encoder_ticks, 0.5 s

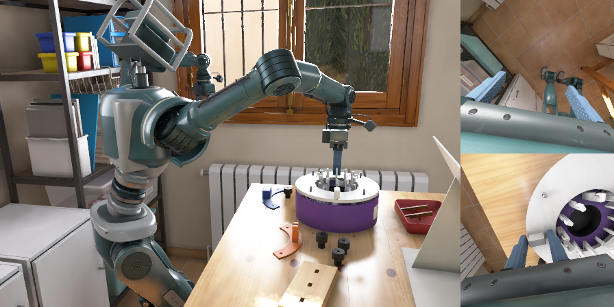R joints -41 132 29 92 -58 73 64, 473 -362 105, -3 -1 -100, -68 -73 2, 35. L joints -20 124 31 111 122 -85 35, 385 325 186, 0 0 -100, 0 -100 0, 110. Torso joints 389. Base. Camera -310 -1176 465, 46 85 -27, 88 -48 -3
1586,3555,2378,3093,1389,2881,2781,35,1823,3459,2399,3310,3438,1080,2441,110,389,0,0,2048

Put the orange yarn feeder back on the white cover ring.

1601,3561,2380,3086,1398,2902,2777,39,1824,3458,2398,3311,3437,1080,2441,110,389,0,0,2048
